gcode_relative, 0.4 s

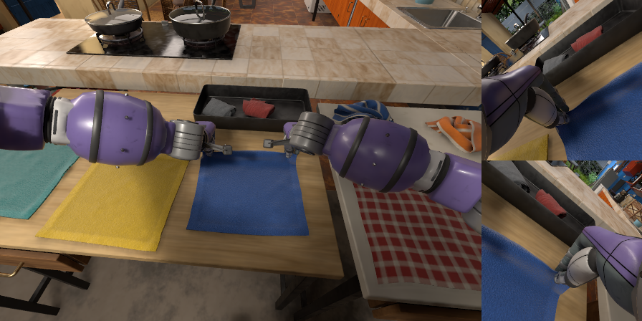R 601 -139 852, 11 -5 -99, 99 -8 12, 0, tips 13 38 125, 17 53 126, 4 52 126, -12 47 122. L 607 91 852, 19 0 -98, -98 2 -19, 1, tips 13 -37 125, 19 -53 126, 4 -53 126, -13 -48 122. Base. Head 0 49. Camera 166 0 1305, 66 0 -75, 0 -100 0

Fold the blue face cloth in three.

T1 G91 G1 X-11.4 Y-0.5 Z5.2 A-1.6 B-2.4 C-1.1 S0.0
T2 G91 G1 X-12.2 Y0.1 Z5.3 A0.0 B-4.6 C0.0 S0.0
